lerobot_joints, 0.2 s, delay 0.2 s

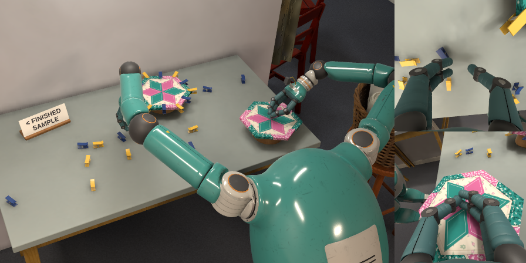R joints 126 94 -102 107 159 -56 15, 478 -170 900, -7 82 -57, 99 0 -14, 0, tips 0 -5 145, 12 5 146, -12 3 146. L joints 130 63 -99 56 -69 88 -84, 661 319 868, -1 0 -100, -21 -98 0, 28, tips 0 23 146, 12 -22 147, -12 -22 147. Torso joints 325. Base. Camera -746 829 2182, 65 -36 -67, -45 -89 5
{"right_j1.pos": 126.2, "right_j2.pos": 94.1, "right_j3.pos": -101.8, "right_j4.pos": 107.2, "right_j5.pos": 159.3, "right_j6.pos": -55.6, "right_j7.pos": 14.7, "right_grip.pos": 0, "right_thumb_x.pos": 0.0, "right_thumb_y.pos": -4.8, "right_thumb_z.pos": 144.9, "right_index_x.pos": 11.5, "right_index_y.pos": 4.9, "right_index_z.pos": 146.0, "right_middle_x.pos": -11.5, "right_middle_y.pos": 3.2, "right_middle_z.pos": 146.1, "left_j1.pos": 129.6, "left_j2.pos": 62.6, "left_j3.pos": -99.1, "left_j4.pos": 55.7, "left_j5.pos": -68.9, "left_j6.pos": 87.7, "left_j7.pos": -83.6, "left_grip.pos": 22, "left_thumb_x.pos": 0.0, "left_thumb_y.pos": 22.9, "left_thumb_z.pos": 145.6, "left_index_x.pos": 11.5, "left_index_y.pos": -21.9, "left_index_z.pos": 146.7, "left_middle_x.pos": -11.5, "left_middle_y.pos": -21.8, "left_middle_z.pos": 146.7, "t1.pos": 324.8, "forward.pos": 0.0, "left.pos": 0.0, "turn_left.pos": 0.0}

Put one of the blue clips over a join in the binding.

{"right_j1.pos": 126.2, "right_j2.pos": 94.1, "right_j3.pos": -101.8, "right_j4.pos": 107.2, "right_j5.pos": 159.3, "right_j6.pos": -55.6, "right_j7.pos": 14.6, "right_grip.pos": 0, "right_thumb_x.pos": 0.0, "right_thumb_y.pos": -2.9, "right_thumb_z.pos": 144.0, "right_index_x.pos": 11.5, "right_index_y.pos": 4.6, "right_index_z.pos": 146.1, "right_middle_x.pos": -11.5, "right_middle_y.pos": 2.1, "right_middle_z.pos": 145.8, "left_j1.pos": 125.4, "left_j2.pos": 56.9, "left_j3.pos": -98.1, "left_j4.pos": 37.3, "left_j5.pos": -69.2, "left_j6.pos": 89.1, "left_j7.pos": -98.6, "left_grip.pos": 22, "left_thumb_x.pos": 0.0, "left_thumb_y.pos": 23.0, "left_thumb_z.pos": 145.6, "left_index_x.pos": 11.5, "left_index_y.pos": -22.0, "left_index_z.pos": 146.7, "left_middle_x.pos": -11.5, "left_middle_y.pos": -21.9, "left_middle_z.pos": 146.6, "t1.pos": 324.8, "forward.pos": 0.1, "left.pos": 0.1, "turn_left.pos": 0.0}
